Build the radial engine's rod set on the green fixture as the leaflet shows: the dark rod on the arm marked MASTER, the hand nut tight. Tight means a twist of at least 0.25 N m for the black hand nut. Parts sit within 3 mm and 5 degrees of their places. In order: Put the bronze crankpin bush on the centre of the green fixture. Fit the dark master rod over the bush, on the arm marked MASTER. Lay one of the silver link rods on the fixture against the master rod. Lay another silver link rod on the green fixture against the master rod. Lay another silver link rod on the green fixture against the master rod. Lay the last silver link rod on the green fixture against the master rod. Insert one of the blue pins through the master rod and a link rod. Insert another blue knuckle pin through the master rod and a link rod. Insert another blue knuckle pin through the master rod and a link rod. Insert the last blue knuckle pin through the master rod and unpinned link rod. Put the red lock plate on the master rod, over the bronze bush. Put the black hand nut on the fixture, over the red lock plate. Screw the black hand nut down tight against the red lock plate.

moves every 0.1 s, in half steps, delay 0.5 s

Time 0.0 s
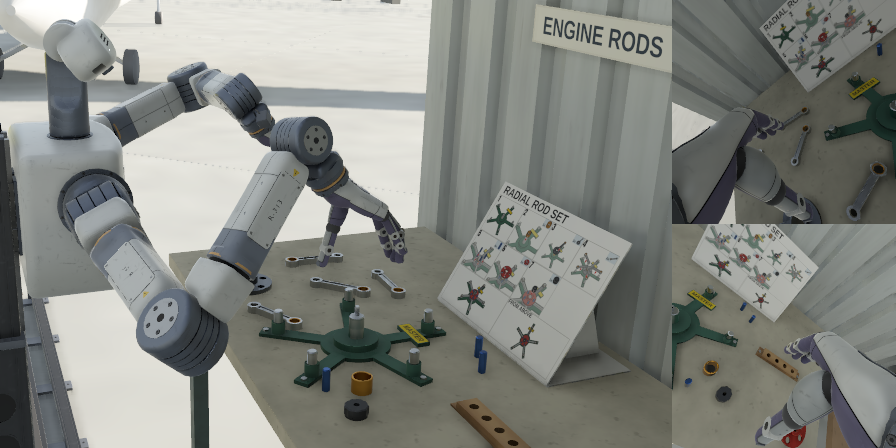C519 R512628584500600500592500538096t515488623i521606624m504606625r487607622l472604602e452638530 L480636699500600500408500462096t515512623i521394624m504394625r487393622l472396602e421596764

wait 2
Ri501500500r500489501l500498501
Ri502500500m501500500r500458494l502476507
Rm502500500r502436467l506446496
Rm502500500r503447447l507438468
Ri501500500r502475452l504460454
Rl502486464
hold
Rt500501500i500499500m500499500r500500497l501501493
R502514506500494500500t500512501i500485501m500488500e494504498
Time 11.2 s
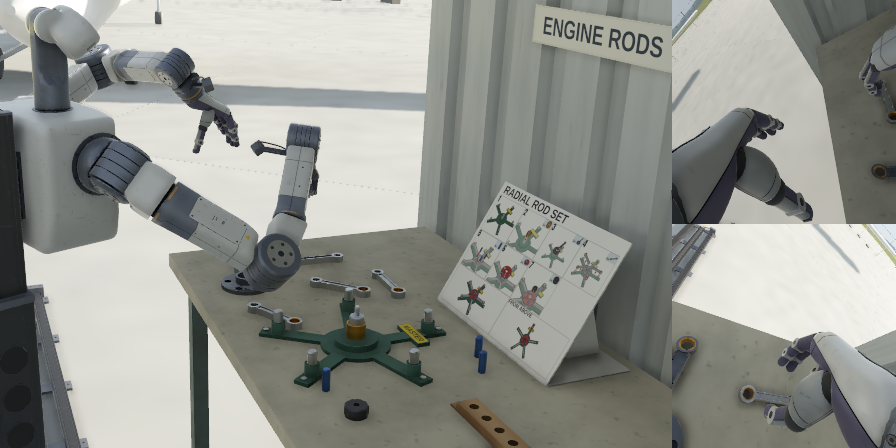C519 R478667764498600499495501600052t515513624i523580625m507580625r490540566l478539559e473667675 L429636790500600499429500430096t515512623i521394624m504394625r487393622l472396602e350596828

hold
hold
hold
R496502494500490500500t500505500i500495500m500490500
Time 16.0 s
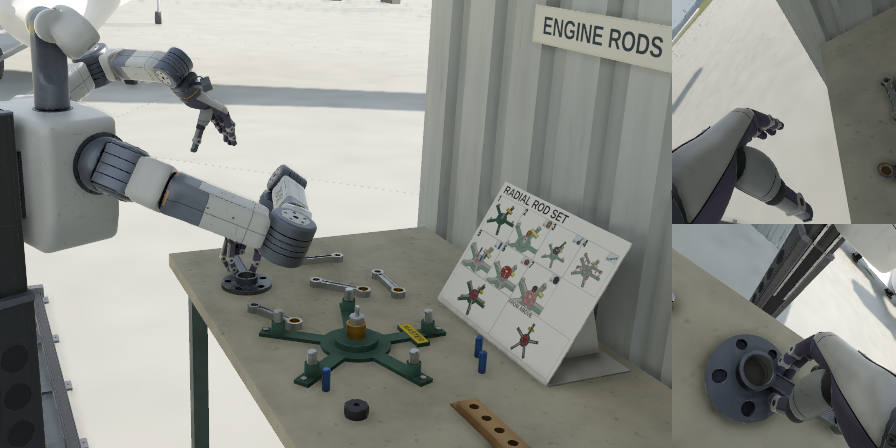C519 R452696738500600500405500469023t515527625i524565626m506565626r490540566l478539559e480652669 L429636791500600500430500429096t515512623i521394624m504394625r487393622l472396602e349596828

Rt504533485i496479491m499483492r500500497l501501497
R502500500i496479492r500500497
Rr500500497l500500498
Rr500500497l500500498
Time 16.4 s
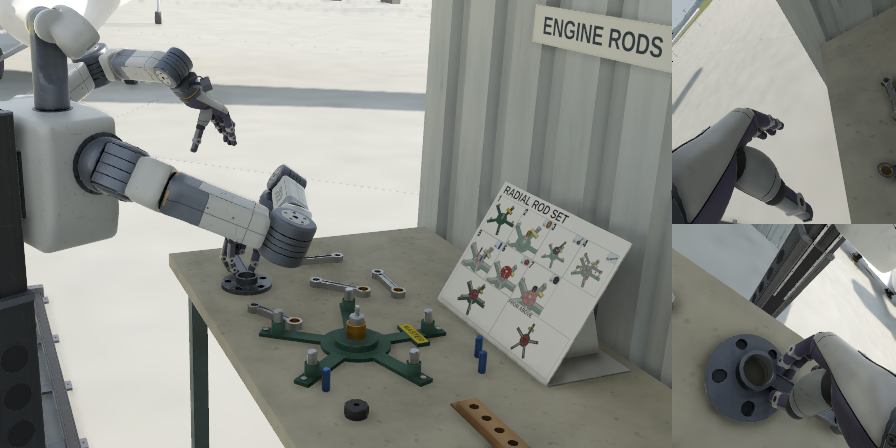C519 R452696738500600500405500469019t515531625i524564626m506564625r490540566l478539559e480652669 L429636791500600500430500429096t515512623i521394624m504394625r487393622l472396602e349596828

Rr500500497l500500498
hold
Rr500501497l500501498
R502492500
R502480500
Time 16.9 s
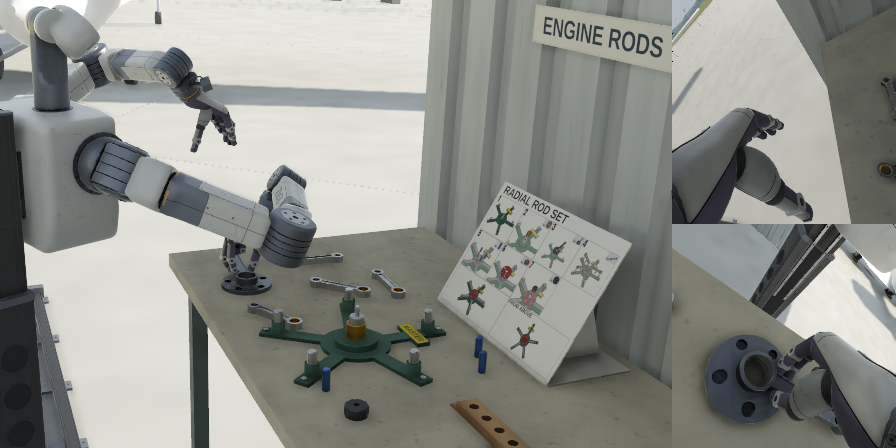C519 R452696737500600500405500469016t515532624i523562626m506563625r490540562l479540556e480652669 L429636791500600500430500429096t515512623i521394624m504394625r487393622l472396602e349596828

R504460496502502500500r500501498l500501498
R509436490502506500500
R521428475500514500500
R541428454500524500500m499484493r499502499
R558442435500534500500
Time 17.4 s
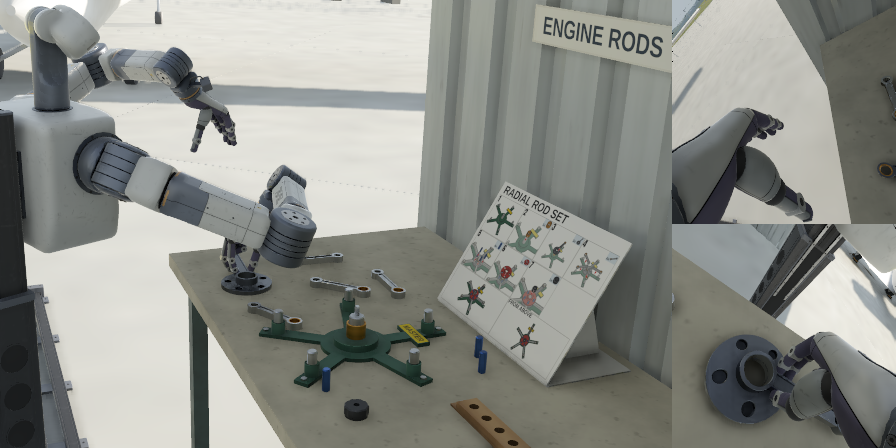C519 R452696737500600500405500469016t515532624i523563626m506563625r490541558l478541553e480652669 L429636791500600500430500429096t515512623i521394624m504394625r487393622l472396602e349596828

R566458425500540500500e492454395
R566472423500542500500e484456395
R568474424500542500500e477456401
R568474426500540500500e473460410
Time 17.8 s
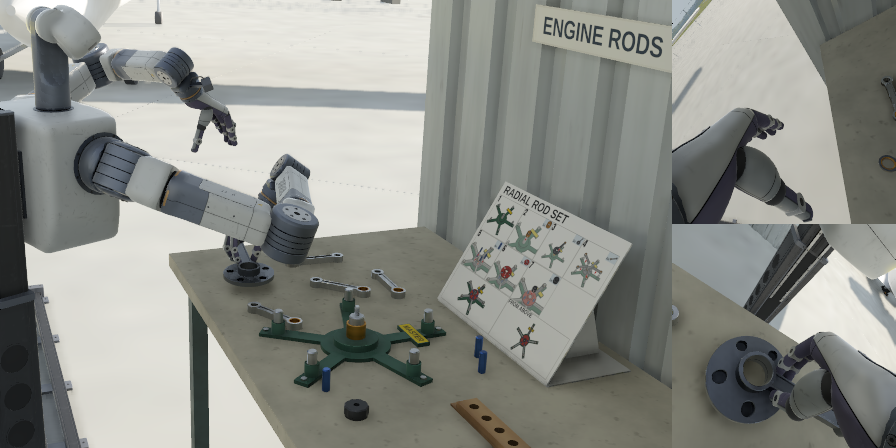C519 R455686735500600500403500475016t515532624i523562626m506563625r490541556l478542551e481646663 L429636791500600500430500429096t515512623i521394624m504394625r487393622l472396602e349596828

R568472426500540500500e470456418
R568474426500542500500e468458426
R568472426500542500500e466456430
R566472425500540500500
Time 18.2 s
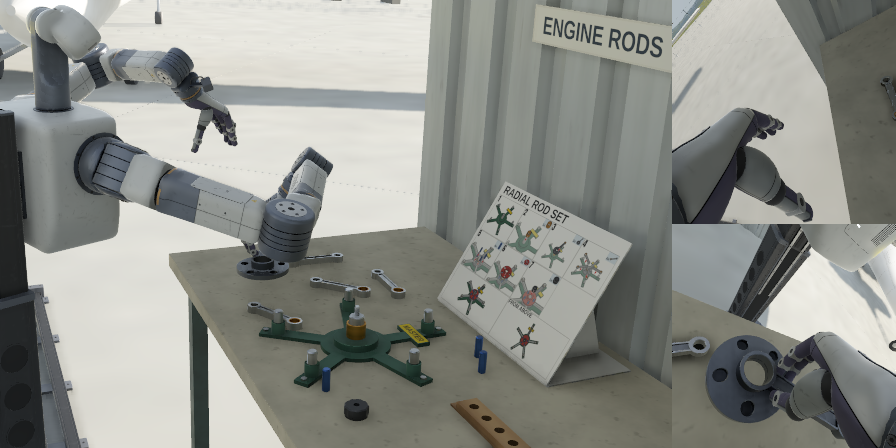C519 R466680722500600501400500498016t515532624i523563626m505562625r490543556l478542551e480640648 L429636790500600500430500429096t515512623i521394624m504394625r487393622l472396602e349596828

R566472425498540500500t503533486
R568472426498540500500
R568472424500542500500
R568474424500542498500
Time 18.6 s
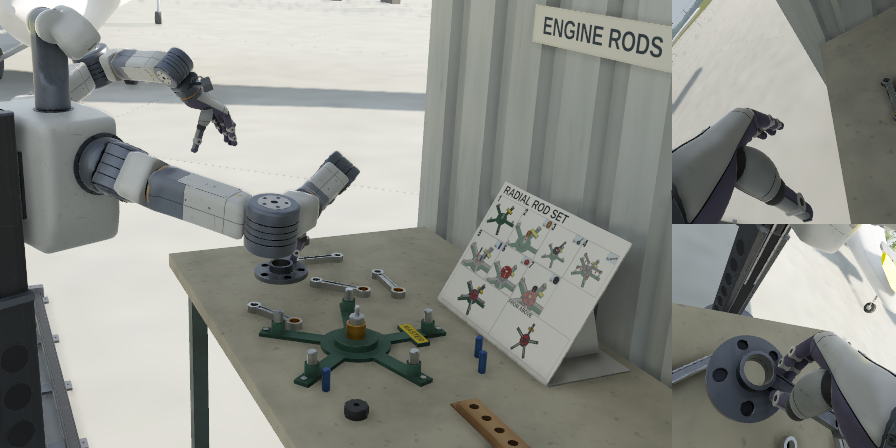C519 R481676706499600501404499529016t515531624i523563626m505562625r490543556l478542551e472630628 L429636791500600500430500429096t515512623i521394624m504394625r487393622l472396602e349596828

R568472424500542498500
R566472425498540500500
R568472426498540500500
R566474425498540500500
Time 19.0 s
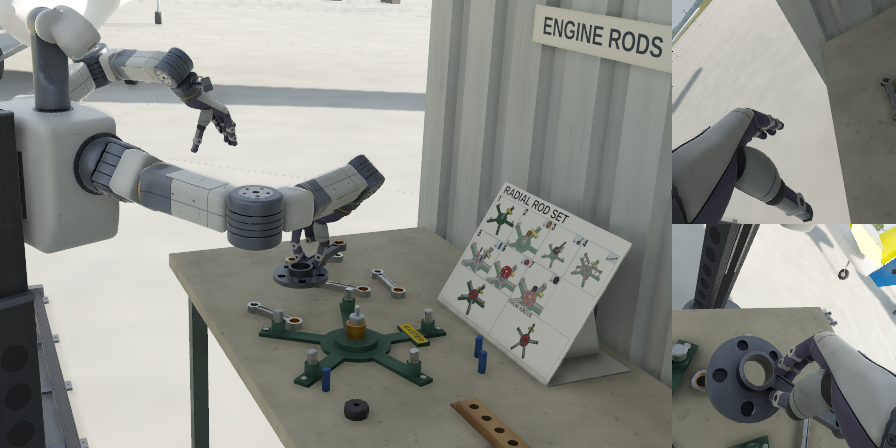C519 R494672692499600500415499553016t515531625i522562626m505562625r490543556l478542551e466624619 L429636791500600500430500429096t515512623i521394624m504394625r487393622l472396602e349596828

R566472425500540498500
R560484433500538498500
R549504443500532498500
R534526462498522500500t503534485m501485493
